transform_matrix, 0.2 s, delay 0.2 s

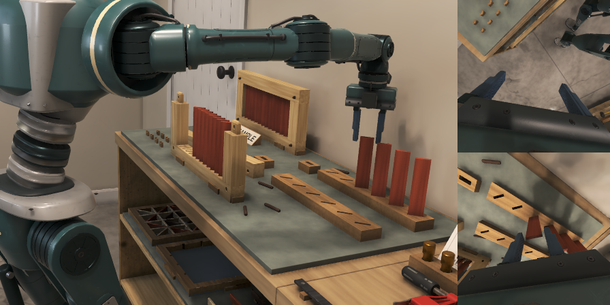R 588 -416 164, 0 0 -100, 37 -93 1, 42. L 330 363 272, 0 0 -100, -96 -27 0, 110. Base. Camera -611 -1037 484, 72 64 -27, 67 -74 4
right matrix: 0.929 0.369 0.002 0.588 0.369 -0.929 -0.005 -0.416 0.000 0.005 -1.000 0.164; gripper: 0.042
left matrix: 0.270 -0.963 0.001 0.330 -0.963 -0.270 -0.002 0.363 0.003 -0.001 -1.000 0.272; gripper: 0.110
base: 0.000 0.000 0.000

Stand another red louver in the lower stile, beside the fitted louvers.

right matrix: 0.929 0.369 0.002 0.588 0.369 -0.929 -0.004 -0.416 0.000 0.005 -1.000 0.164; gripper: 0.000
